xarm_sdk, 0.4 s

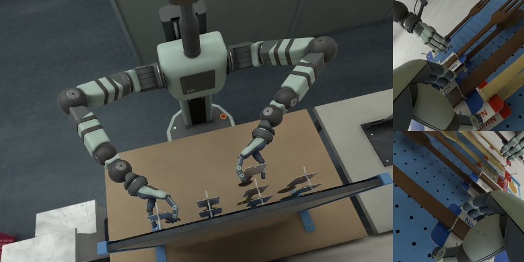R 642 -214 304, 98 3 -20, -3 100 0, 45, tips 13 8 104, 18 68 105, 4 62 104, -10 64 101. L 580 74 313, 99 -7 -16, 7 100 0, 44, tips 12 -11 104, 17 -71 105, 3 -65 105, -11 -68 102. Base. Camera 722 -81 1044, -42 3 -91, 22 97 -7
right.set_servo_cartesian([642.1, -214.2, 304.4, 178.6, 78.6, -179.8])
right.set_gripper_position(470)
right.move_thumb(13.4, 7.9, 104.1)
right.move_index(17.6, 68.5, 105.0)
right.move_middle(3.8, 61.7, 104.5)
right.move_ring(-10.0, 64.4, 101.2)
left.set_servo_cartesian([580.5, 74.2, 313.0, -179.4, 81.0, 176.8])
left.set_gripper_position(465)
left.move_thumb(12.4, -11.2, 104.0)
left.move_index(17.5, -71.1, 105.0)
left.move_middle(3.0, -64.7, 104.5)
left.move_ring(-10.8, -67.9, 102.0)
base.move(0.0, 0.0, 0.0)

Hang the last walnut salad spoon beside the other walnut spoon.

right.set_servo_cartesian([662.6, -214.3, 303.4, 181.0, 76.5, -177.5])
right.set_gripper_position(493)
right.move_thumb(13.3, 6.7, 104.1)
right.move_index(17.6, 69.6, 105.0)
right.move_middle(3.8, 62.7, 104.5)
right.move_ring(-10.1, 65.4, 101.3)
left.set_servo_cartesian([580.6, 74.3, 313.0, -179.4, 81.0, 176.8])
left.set_gripper_position(308)
left.move_thumb(13.0, -26.6, 102.6)
left.move_index(17.2, -60.4, 104.8)
left.move_middle(3.3, -62.7, 104.5)
left.move_ring(-10.7, -65.2, 101.9)
base.move(-0.1, 0.0, 0.0)
